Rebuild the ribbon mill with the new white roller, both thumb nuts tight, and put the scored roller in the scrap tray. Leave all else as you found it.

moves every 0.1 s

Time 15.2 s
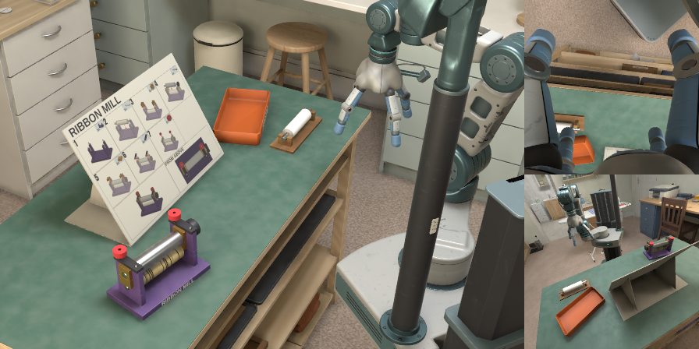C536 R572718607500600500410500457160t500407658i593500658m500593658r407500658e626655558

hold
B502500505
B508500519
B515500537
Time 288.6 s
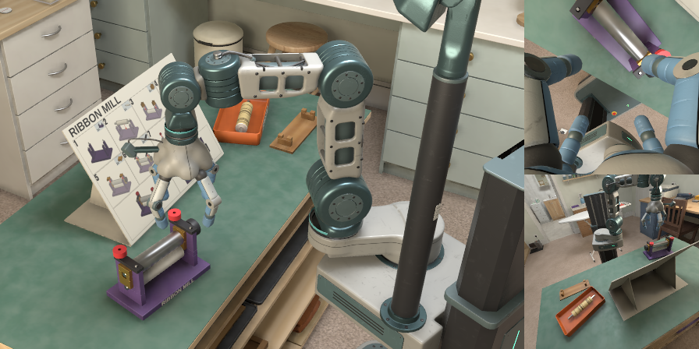C536 R471717522500600500563500577099t500441658i559500657m500559657r441500657e542651536

hold
hold
hold
hold
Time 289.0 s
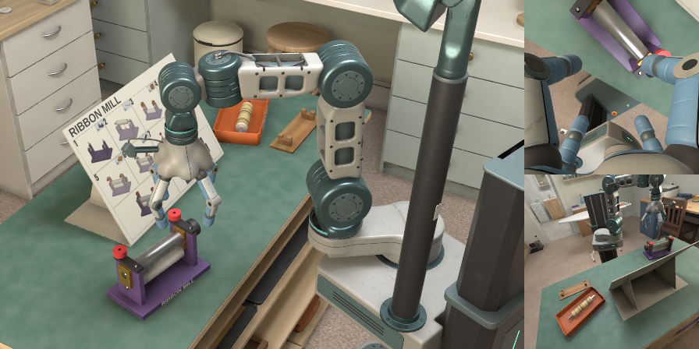C536 R471717522500600500563500577099t500441658i559500657m500559657r441500657e542651536

done
